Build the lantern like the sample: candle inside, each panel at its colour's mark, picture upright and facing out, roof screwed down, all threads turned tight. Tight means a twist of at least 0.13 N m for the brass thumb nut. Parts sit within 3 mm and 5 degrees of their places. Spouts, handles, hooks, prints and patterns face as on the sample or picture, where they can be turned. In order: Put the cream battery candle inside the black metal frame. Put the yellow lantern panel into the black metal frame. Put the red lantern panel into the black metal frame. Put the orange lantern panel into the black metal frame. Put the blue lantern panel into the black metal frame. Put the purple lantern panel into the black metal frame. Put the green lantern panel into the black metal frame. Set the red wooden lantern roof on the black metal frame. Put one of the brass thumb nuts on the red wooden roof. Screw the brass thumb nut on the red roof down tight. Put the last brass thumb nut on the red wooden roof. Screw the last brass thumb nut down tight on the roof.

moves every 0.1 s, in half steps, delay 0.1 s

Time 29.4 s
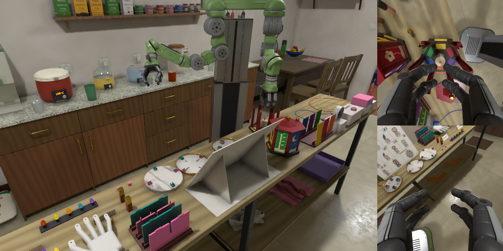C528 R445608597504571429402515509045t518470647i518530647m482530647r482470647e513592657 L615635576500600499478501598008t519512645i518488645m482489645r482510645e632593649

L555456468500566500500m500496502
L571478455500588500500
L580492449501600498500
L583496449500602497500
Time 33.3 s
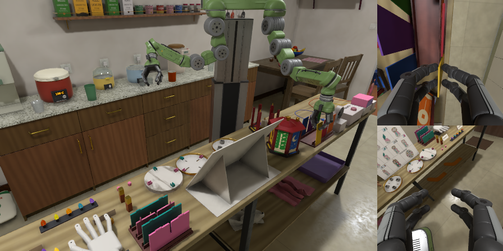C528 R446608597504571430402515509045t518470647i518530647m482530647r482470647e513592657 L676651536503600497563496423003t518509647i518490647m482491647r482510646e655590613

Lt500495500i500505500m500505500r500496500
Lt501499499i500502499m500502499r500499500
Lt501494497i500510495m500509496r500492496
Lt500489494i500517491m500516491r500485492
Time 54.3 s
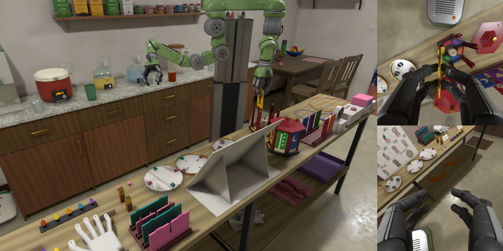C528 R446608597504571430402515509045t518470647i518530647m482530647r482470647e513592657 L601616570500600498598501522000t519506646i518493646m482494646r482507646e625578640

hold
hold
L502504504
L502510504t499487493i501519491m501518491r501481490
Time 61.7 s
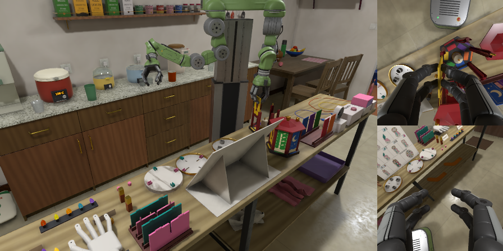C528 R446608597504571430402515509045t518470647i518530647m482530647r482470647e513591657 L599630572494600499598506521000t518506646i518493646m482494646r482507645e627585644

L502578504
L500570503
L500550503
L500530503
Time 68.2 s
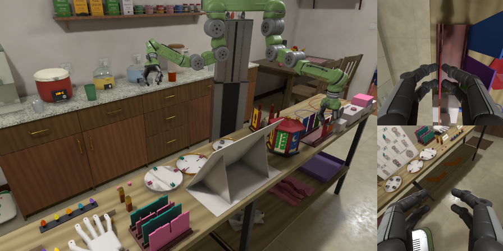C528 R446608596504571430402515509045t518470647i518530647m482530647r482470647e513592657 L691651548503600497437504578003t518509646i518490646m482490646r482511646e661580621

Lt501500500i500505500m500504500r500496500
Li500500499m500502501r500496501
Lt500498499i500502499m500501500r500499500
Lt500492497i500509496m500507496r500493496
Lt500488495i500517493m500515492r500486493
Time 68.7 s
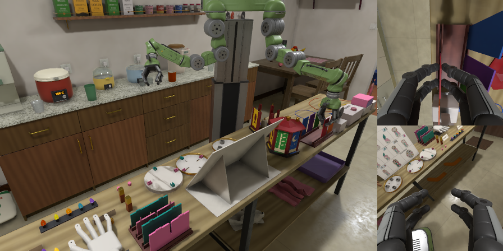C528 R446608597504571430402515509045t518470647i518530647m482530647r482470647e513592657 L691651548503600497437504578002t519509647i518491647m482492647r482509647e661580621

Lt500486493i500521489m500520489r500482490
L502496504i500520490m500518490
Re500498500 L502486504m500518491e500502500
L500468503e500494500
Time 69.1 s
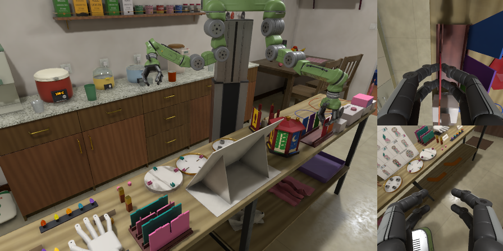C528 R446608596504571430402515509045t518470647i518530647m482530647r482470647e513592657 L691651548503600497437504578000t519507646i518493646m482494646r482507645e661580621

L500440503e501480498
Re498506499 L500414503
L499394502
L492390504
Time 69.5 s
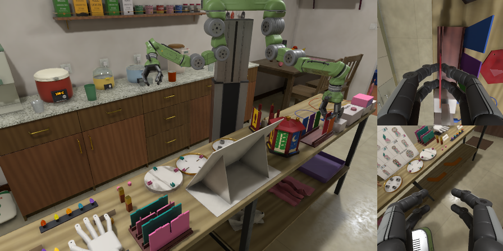C528 R446608596504571430402515509045t518470647i518530647m482530647r482470647e513592657 L691640548503600496438505578000t519507646i518493646m482494646r482507645e660577622

L471402506502498501500e488464499
L445424512e478480504
L414450517503498502500
L394468521
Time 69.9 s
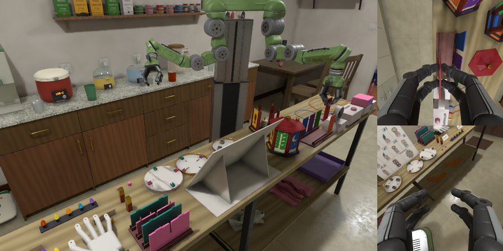C528 R446608596504571430402515509045t518470647i518530647m482530647r482470647e513592657 L683619549503600497437504577000t519507646i518493646m482494646r482507645e655569624

L383482523503496502500
L381482523e452500522
L381482523502496504500e453504518
L382484521502496504500e455504515
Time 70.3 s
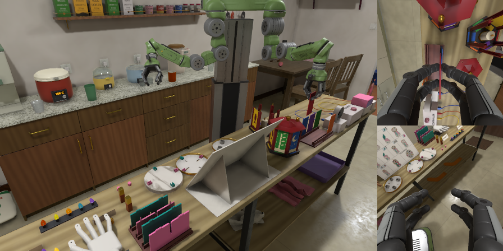C528 R446608597504571430402515509045t518470647i518530647m482530647r482470647e513592657 L662615553502600497435503576000t519507646i518493646m482494646r482507645e647569629

L384482521e456498513
L383482523503496502500e456498510
L383482523e457496509
L383484523502496504500e458496504
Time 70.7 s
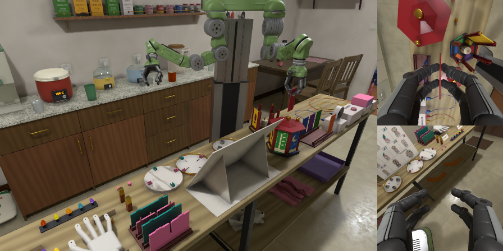C528 R446608596504571430402515509045t518470647i518530647m482530647r482470647e513592657 L637611557501600498433502574000t519507646i518493646m482494646r482507645e638569632

L386482522e456490503
L392482521502498501500e458488500
L414484517502498501500e463492496
L439490513
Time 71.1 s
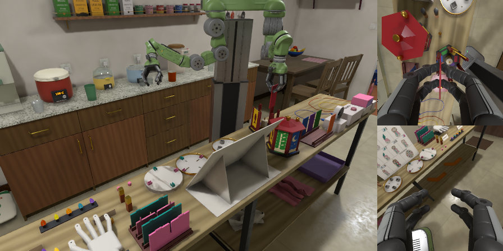C528 R445608596504571430402515509045t518470647i518530647m482530647r482470647e513592657 L613607561501600499432501573000t519507646i518493646m482494646r482507645e629568633

L464494509500498503500
L481496506
hold
hold
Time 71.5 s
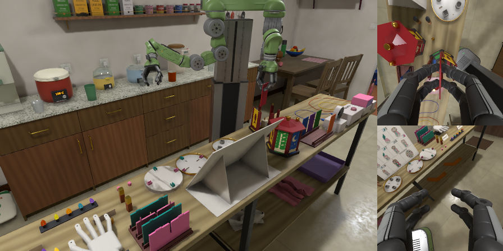C528 R445608596504571430402515509045t518470647i518530647m482530647r482470647e513592657 L603606563500600500431500572000t519507646i518493646m482494646r482507645e625567633

hold
B499501500
B492506501
L502498504 B479514501
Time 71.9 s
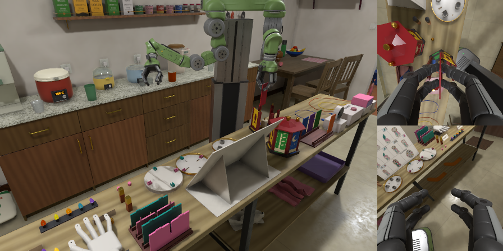C528 R446608597504571430402515509045t518470647i518530647m482530647r482470647e513592658 L603606563500600500431500572000t519507646i518493646m482494646r482507645e626567634

B467522502
B461525502
B464524502
B474517501
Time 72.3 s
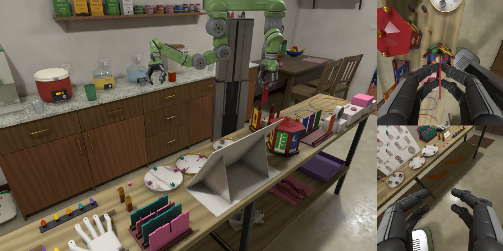C528 R453608611505571429401515508045t518470647i518530647m482530647r482470647e521592674 L611606578500600500430500572000t519507646i518493646m482494646r482507645e634567651

hold
hold
hold
hold
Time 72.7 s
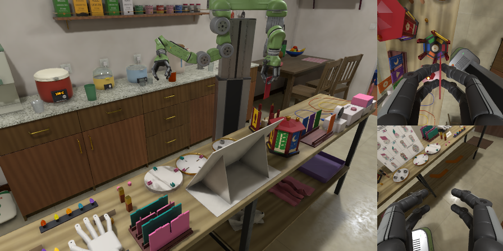C528 R456607617505571429401515508045t518470647i518530647m482530647r482470647e522592676 L614605584500600500430500572000t519507646i518493646m482494646r482507645e634567652

hold
hold
hold
hold
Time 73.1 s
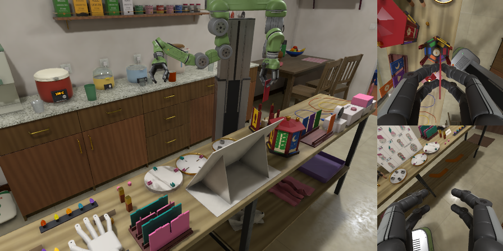C528 R455608614505571430401515508045t518470647i518530647m482530647r482470647e522592676 L613606581500600500430500572000t519507646i518493646m482494646r482507645e635567653

hold
hold
L497504493
L500510497500502500500
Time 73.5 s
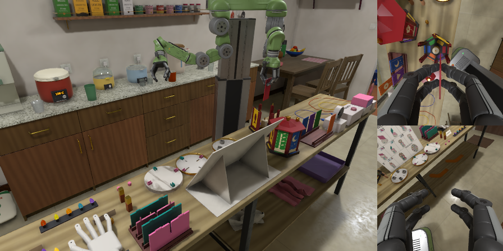C528 R456608616505571429401515508045t518470647i518530647m482530647r482470647e522592676 L614606583500600500430500572000t519507646i518493646m482494646r482507645e635567653

L502516501500504500500
L502514504
L502508504t499487493i501520490m501517491r501483491
Li501520490m501517491r501483491
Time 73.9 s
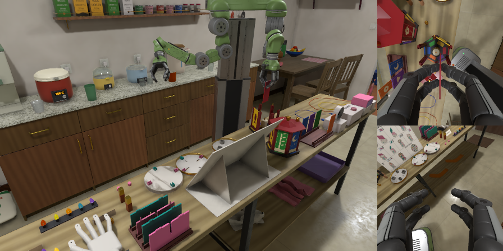C528 R456608615505571429401515508045t518470647i518530647m482530647r482470647e522592676 L613609582500600500432500573000t519507646i518493646m482494646r482507645e634569652

Li501520490m501517491r501483491
Li501520490m501518491r501483491
Lt500487494i501519490m501518491r501483491
Li501519490m501517491r501483491
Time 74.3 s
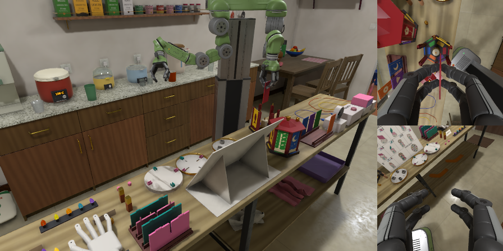C528 R455608615505571430401515508045t518470647i518530647m482530647r482470647e522592676 L613609581500600500432500573000t518507646i518493646m482494646r482507645e634569652

Li501520490m501517491r501483491
L504498505i501519490m501517491r501483491
L503498507i501519490m501517491r501483491
Li501519490m501517491r501483491
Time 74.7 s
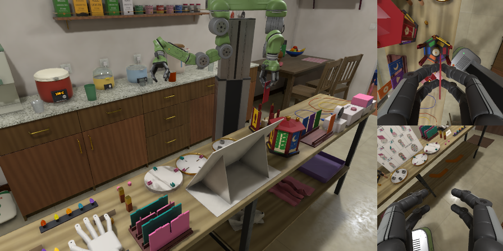C528 R456608615505571430401515508045t518470647i518530647m482530647r482470647e522592676 L613609582500600500432500573000t518507646i518493646m482494646r482507645e634569653

Li501519490m501517491r501483491
Li501519490m501517491r501483491
Li501519490m501517491r501483491
L496498505i501519490m501517491r501483491
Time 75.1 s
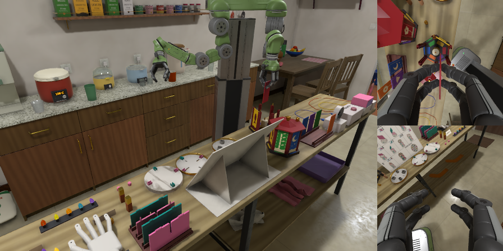C528 R455608615505571430401515508045t518470647i518530647m482530647r482470647e522592676 L613609582500600500432500573000t518507646i518493646m482494646r482507645e634569653

L485498511501500498500i501519490m501517491r501483491
L467500518501500496500i501519490m501517491r501483491
L452504522502502494500i501519490m501517491r501483491
L453514520504502495500i501519490m501517491r501483491
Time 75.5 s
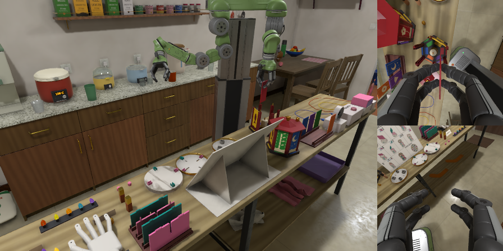C528 R456608615505571430401515508045t518470647i518530647m482530647r482470647e522592676 L607610585503600501432501573000t518507646i518493646m482494646r482507645e631568654

L471524513504500495500i501519490m501517491r501483491
L491528506i501519490m501517491r501483491
L500520503i501519490m501517491r501483491
Li501519490m501517491r501483491
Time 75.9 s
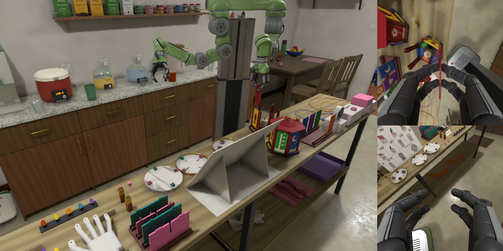C528 R455608615505571430401515508045t518470647i518530647m482530647r482470647e522592676 L602615586505600503432501573000t518507646i518493646m482494646r482507645e629570653

L503500502i501519490m501517491r501483491
Li501519490m501517491r501483491
Li501519490m501517491r501483491
Li501519490m501517491r501483491
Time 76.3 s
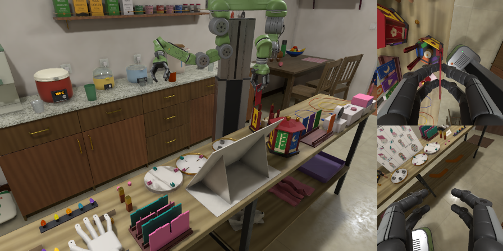C528 R456608615505571430401515508045t518470647i518530647m482530647r482470647e522592676 L602615586505600503432501573000t518507646i518493646m482494646r482507645e629570654

Li501519490m501517491r501483491
Li501519490m501517491r501483491
L502500501i501519490m501517491r501483491
Li501519490m501517491r501483491
Li501519490m501517491r501483491
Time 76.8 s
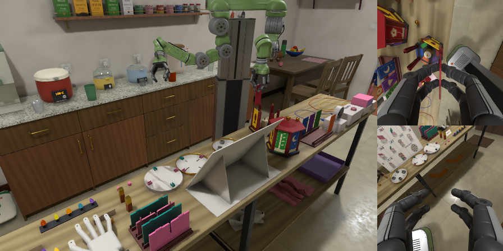C528 R456608615505571430401515508045t518470647i518530647m482530647r482470647e522592676 L602615586505600503432501573000t518507646i518493646m482494646r482507645e629570653

Li501519490m501517491r501483491
Li501519490m501517491r501483491
Li501519490m501517491r501483491
L503502502502500501500i501519490m501517491r501483491
L503508502i501519490m501517491r501483491
L502508501i501519490m501517491r501483491
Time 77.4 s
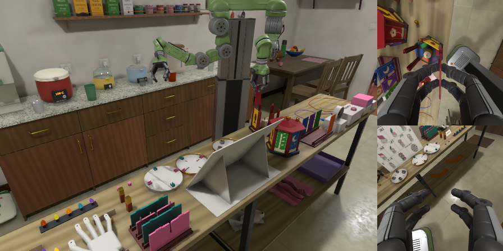C528 R455608615505571430401515508045t518470647i518530647m482530647r482470647e522592676 L602616586505600504432500573000t518507646i518493646m482494646r482507645e629570653

L499506502i501519490m501517491r501483491
L500502503499500502500i501519490m501517491r501483491
L505504506496500505500i501519490m501517491r501483491
R502498504 L510506510493500507500i501519490m501517491r501483491
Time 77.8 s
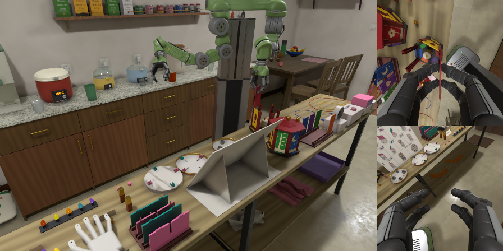C528 R455608615505571430401515508045t518470647i518530647m482530647r482470647e522592676 L602617586503600503432500573000t518507646i518493646m482494646r482507645e629572654

Re500498500 L512508511493500507500i501519490m501517491r501483491e513532519
L509506509i501519490m501517491r501483491e511520513
L504502505499500502500i501519490m501517491r501483491e504506505
Li501519490m501517491r501483491e502500501
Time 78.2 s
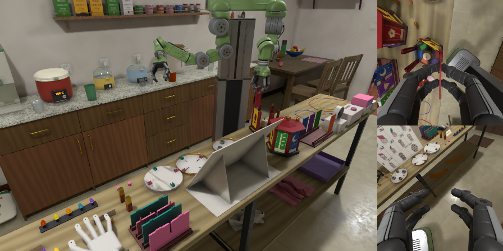C528 R456608615505571430401515508045t518470647i518530647m482530647r482470647e522592676 L604619587500600499432501573000t518507646i518493646m482494646r482507645e631576657

Li501519490m501517491r501483491
L502500501i501519490m501517491r501483491
L503510502i501519490m501517491r501483491
L502524504i501519490m501517491r501483491
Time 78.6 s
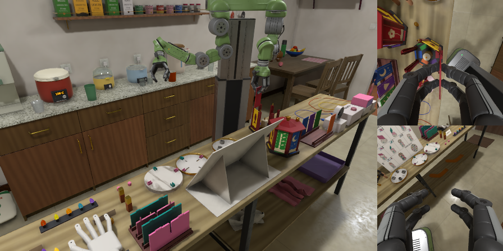C528 R455608615505571430401515508045t518470647i518530647m482530647r482470647e522592676 L603619587500600499432501573000t518507646i518493646m482494646r482507645e631576657

L502548504i501519490m501517491r501483491
L502568504i501519490m501517491r501483491
L502580504i501519490m501517491r501483491
L502582501i501519490m501517491r501483491
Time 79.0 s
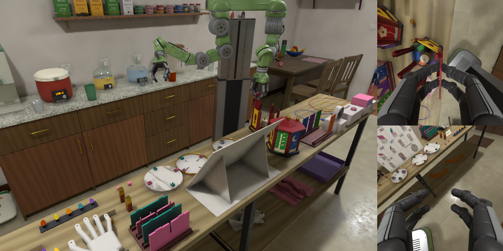C528 R456608615505571430401515508045t518470647i518530647m482530647r482470647e522592676 L603630587500600500432500573000t518507646i518493646m482494646r482507645e632581658

L502578501i501519490m501517491r501483491
L502570504i501519490m501517491r501483491
L502552504i501519490m501517491r501483491
L500532503i501519490m501517491r501483491
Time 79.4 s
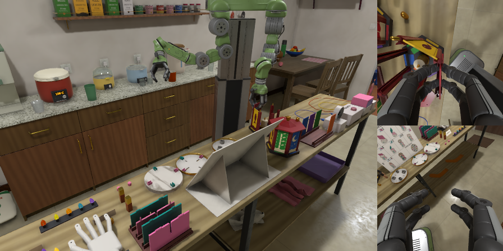C528 R456608615505571430401515508045t518470647i518530647m482530647r482470647e522592676 L604647587500600500432500573000t518507646i518493646m482494646r482507645e632590659

L500514503i501519490m501517491r501483491
L500504503i501519490m501517491r501483491
Li501519490m501517491r501483491
Re500498500 Li501519490m501517491r501483491e500508500
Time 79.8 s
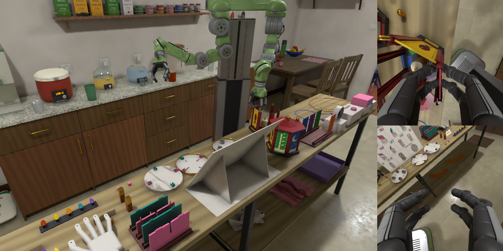C528 R456608615505571430401515508045t518470647i518530647m482530647r482470647e522592676 L604649587500600499432501573000t518507646i518493646m482494646r482507645e632591659

Li501519490m501517491r501483491
Li501519490m501517491r501483491
Lt500489495i501516493m501514494r501486494
Lt500496498i500506498m500505498r500495498
Lt500501500i500499500m500499500r500501500
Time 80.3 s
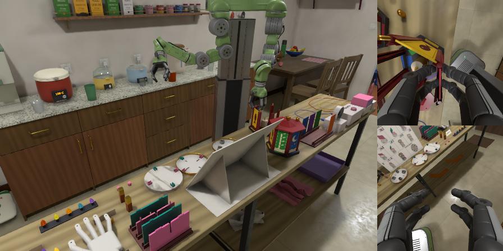C528 R456608615505571430401515508045t518470647i518530647m482530647r482470647e523592676 L604649587500600499432501573000t518507646i518493647m482493646r482508646e632592659

Lt500501500
Lt500502500i500499500m500499500r500501500
Lt500502500i500498500m500498500r500502500
Lt500505500i500495500m500495500r500505500
Lt500505500i500494499m500494500r500506500
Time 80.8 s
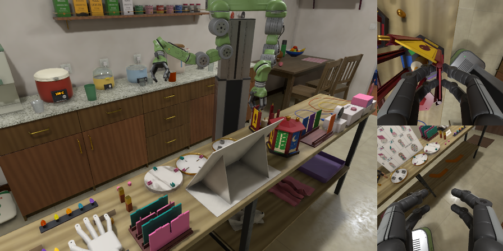C528 R455608615505571430401515508045t518470647i518530647m482530647r482470647e523592676 L603649587500600499432500573004t518510646i518490647m482491646r482510646e632592659

Lt500504500r500504500
Li500498500
Lt500501500
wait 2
L502484501
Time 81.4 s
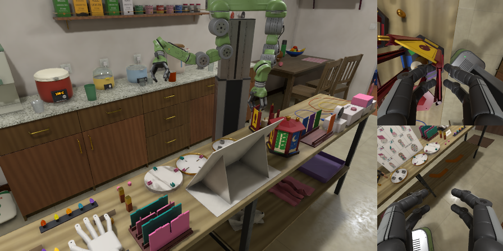C528 R455608615505571430401515508045t518470647i518530647m482530647r482470647e523592676 L603649587500600499432501573014t518515647i518485647m482485646r482515646e632592659

L502464501
L502434501
L506414502
L525412496
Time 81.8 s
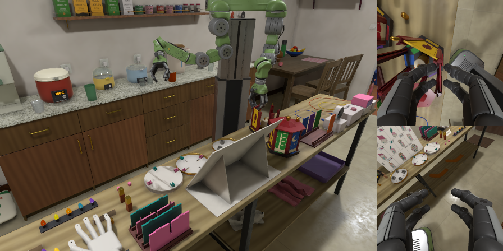C528 R455608615505571430401515508045t518470647i518530647m482530647r482470647e523592676 L603642587500600499432501573014t518515647i518485647m482485646r482515646e632589659

L550430489
L583458481500502500500
L605482474
L619496472501502498500
